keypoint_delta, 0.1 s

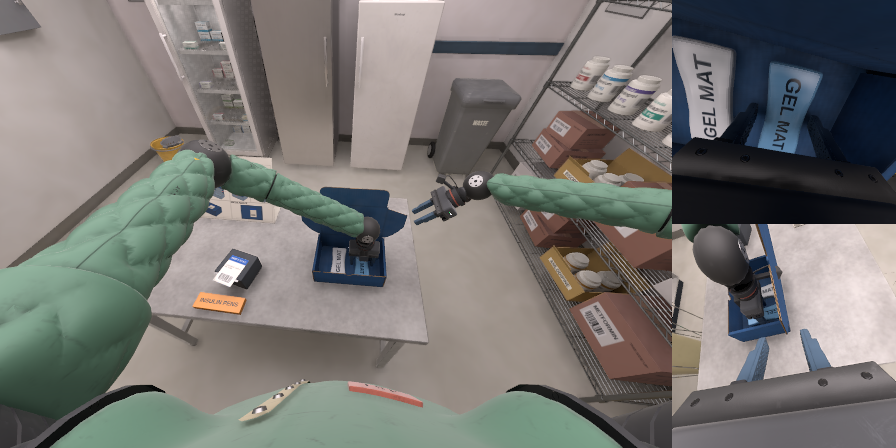R 289 590 547, -71 70 5, 9 2 100, 45. L 102 794 480, 0 100 0, 100 0 -9, 70. Base. Head 0 49. Camera 813, 0 76 65, 100 0 0

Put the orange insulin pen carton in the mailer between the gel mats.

R500500500501501501501501501 L500472500500499501500499501 E501500
